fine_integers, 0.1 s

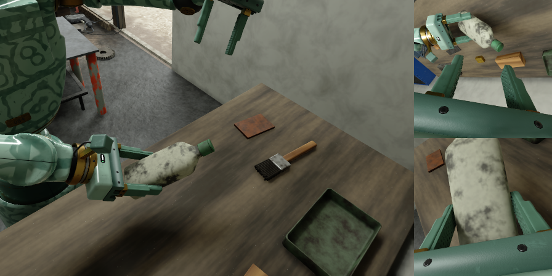R 575 116 136, 35 80 -49, 89 -44 -9, 71. L 548 293 351, 17 -52 -84, 68 67 -28, 52. Camera 879 -92 604, -45 55 -70, 70 71 10
57513,11591,13629,-19791,-11504,-10825,7141,54832,29323,35115,9484,25381,-6340,5227

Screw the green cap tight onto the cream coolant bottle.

56626,10964,11084,-22719,-10490,-9315,6500,54763,29537,35108,9488,25397,-6314,5227
